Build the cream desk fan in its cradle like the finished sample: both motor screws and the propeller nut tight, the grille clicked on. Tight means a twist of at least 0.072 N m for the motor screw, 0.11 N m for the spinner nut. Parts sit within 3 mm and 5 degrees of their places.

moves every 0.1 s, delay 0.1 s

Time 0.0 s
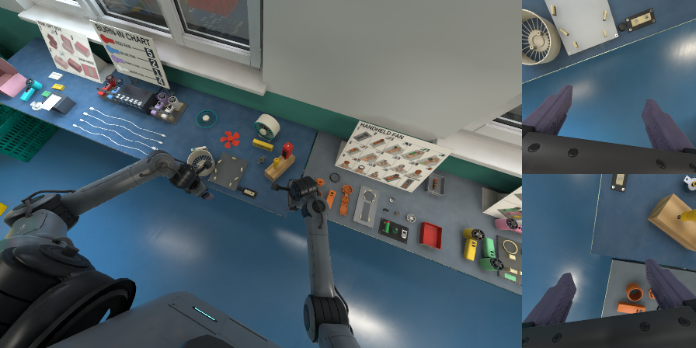C569 R529713302490599510501491600094e539648208 L436708310508599510562504422094e370619264 E526569

hold
B500500502
B501499506
B503498511
B505497517
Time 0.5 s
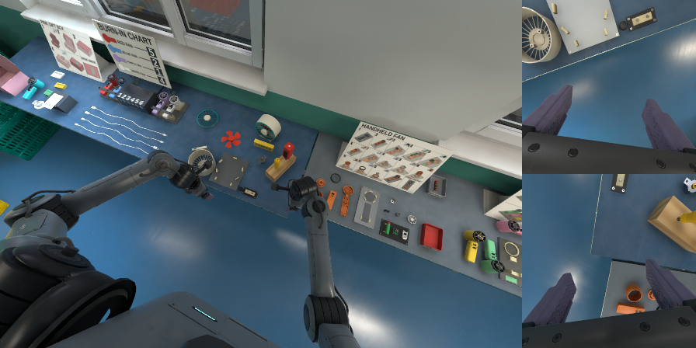C569 R529713302490599509500491600094e540648209 L436708310507599510563504422094e370619263 E526569

B506496523
B507495528
B509494533
B510494539
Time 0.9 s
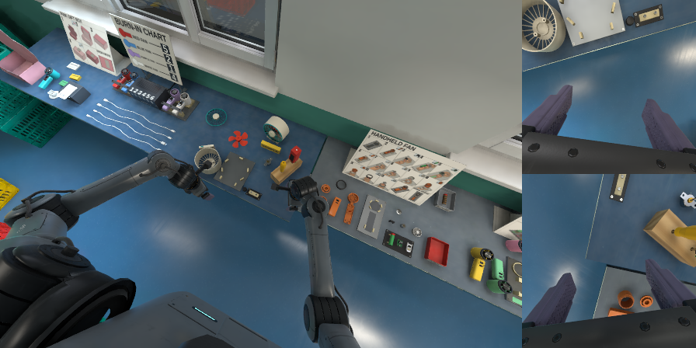C569 R527713304490599509500491600094e538647211 L434708312507599510563503422094e368618265 E526569

B512493544
B513492549
B514491553
B515491558
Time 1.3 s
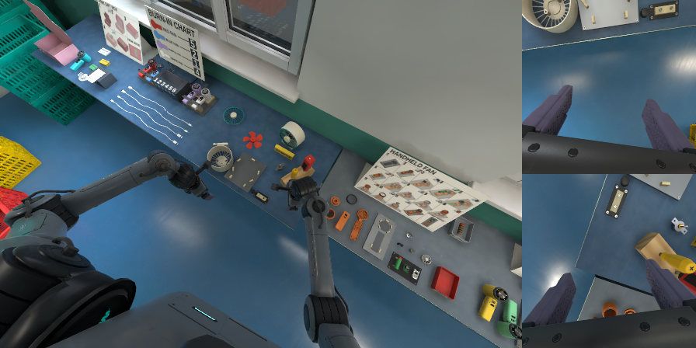C569 R529716306490599509498491600094e542650212 L436711311507599511565503424094e371621263 E526569

B516490562
B517490565
B518489569
B519489572
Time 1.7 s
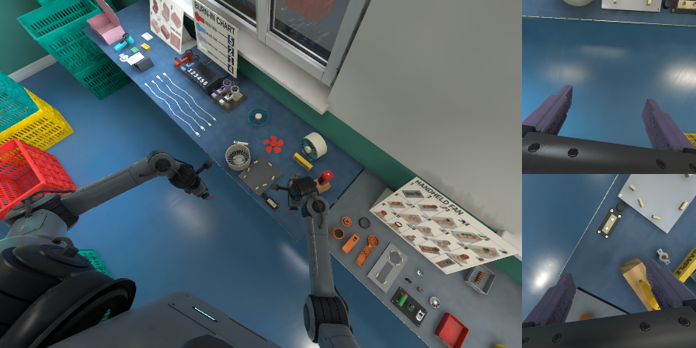C569 R524711307490599509496491599094e539645214 L431706311507599511566503425094e367616262 E526569

B520488575
B521488577
B521488579
B522487582
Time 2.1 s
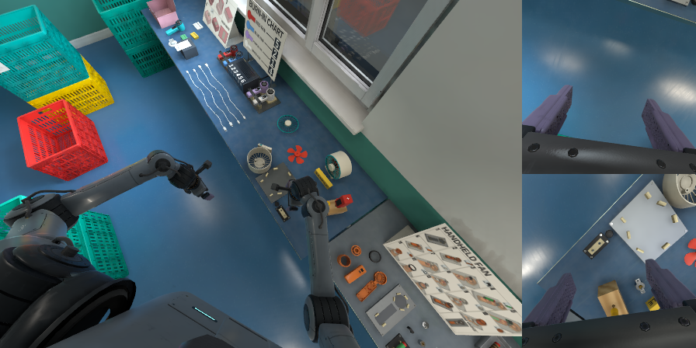C569 R528711311490599509495491599094e544646219 L434706314507599511567503426094e371616264 E526569

B522487583
B522487583
B523487584
B523487585
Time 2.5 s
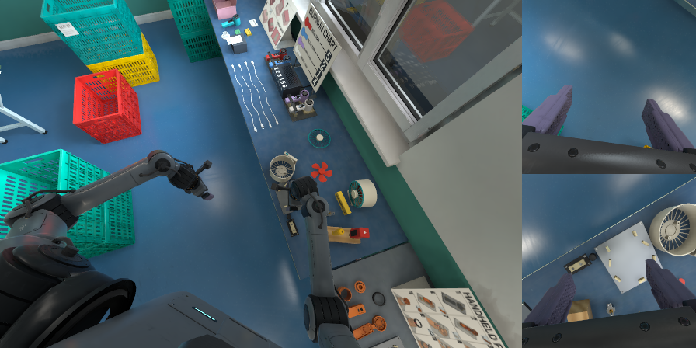C568 R532713306490599509496491599094e547648214 L439709310507599511566503425094e375619260 E526569

B523487585
B522487584
B522487583
B522488581
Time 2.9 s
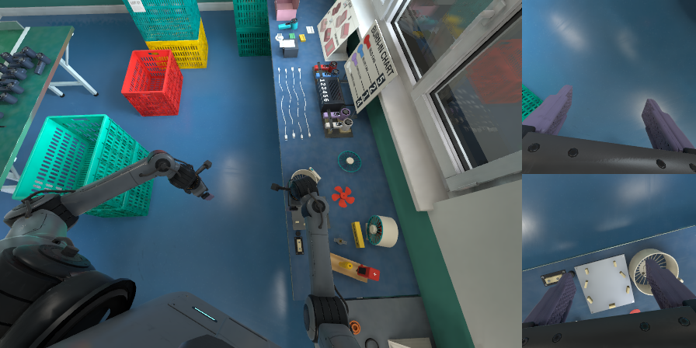C569 R524714307490599509496491599094e540649215 L431709311507599511566503425094e367620262 E526569

B521488579
B520488578
B520488576
B519489572
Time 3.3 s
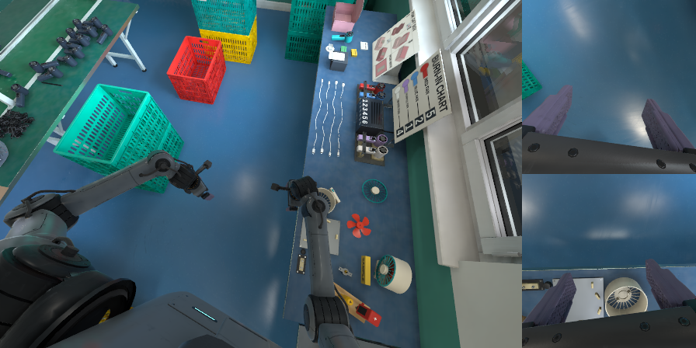C569 R527711308490599509496491599094e542646216 L433706312507599511566503425094e370616263 E526569

B519489569
B518489566
B516490562
B515491558
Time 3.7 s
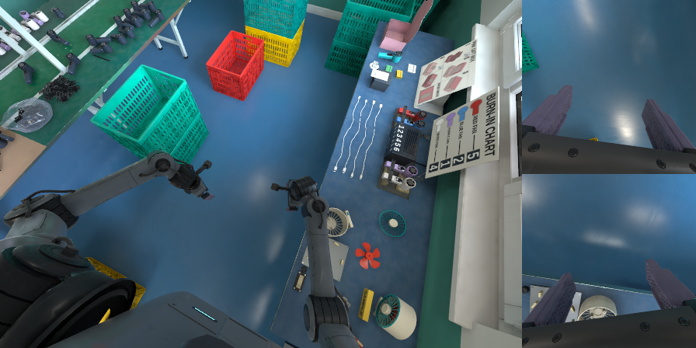C569 R524713306490599509497491600094e538648212 L431708311507599511565503424094e367619262 E526569

B514492554
B513492550
B512492545
B510493539
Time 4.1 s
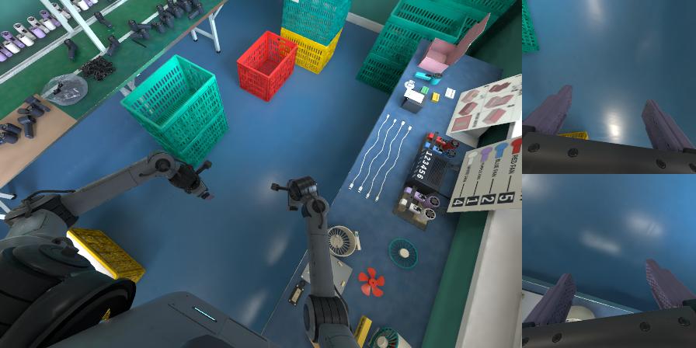C568 R530712309490599509498491600094e543646215 L436707314507599511565503424094e372617266 E526569

B509494534
B507495529
B506496524
B505497518
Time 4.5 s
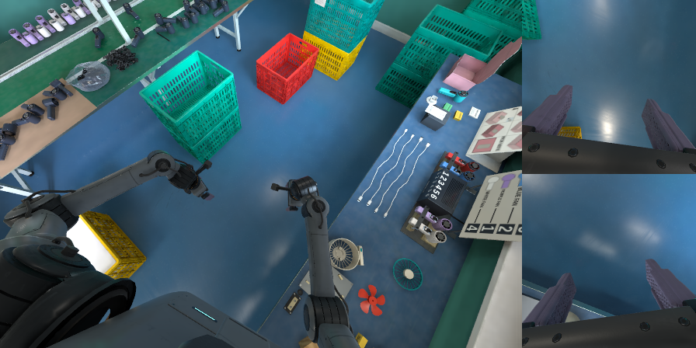C569 R529712305490599509500491600094e540647211 L436707312508599511563503422094e370617266 E526569

B503498512
B502499507
hold
hold
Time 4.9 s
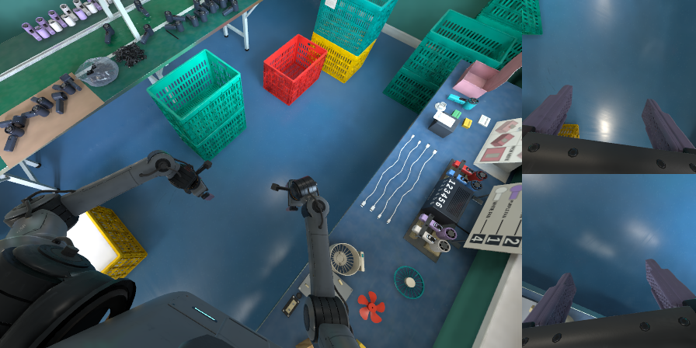C569 R530712304490599510502491600094e539647210 L437707313508599510561504421094e370617267 E526569

hold
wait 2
E499500
E490500
E470500
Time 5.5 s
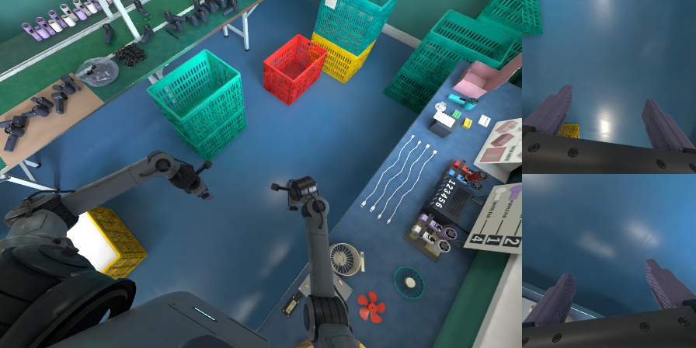C569 R530712303490599510502491600094e539647210 L437707313508599510561504421094e370617267 E526569

E443500
E414500
E388500
E366500
